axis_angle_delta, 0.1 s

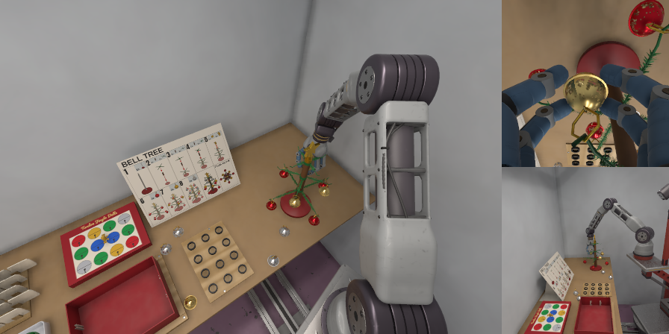R 619 -400 158, 4 18 -98, -98 18 -1, 28, tips 19 -23 146, 18 21 146, -18 22 146, -18 -22 146. Base. Camera 360 223 939, 43 -46 -78, -73 -68 0

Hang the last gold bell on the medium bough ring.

position: -0.1 -0.5 2.1; gripper: 3.7; thumb: 0.0 -0.5 0.0; index: 0.0 0.6 0.0; middle: 0.0 0.6 0.0; ring: 0.0 -0.6 0.0
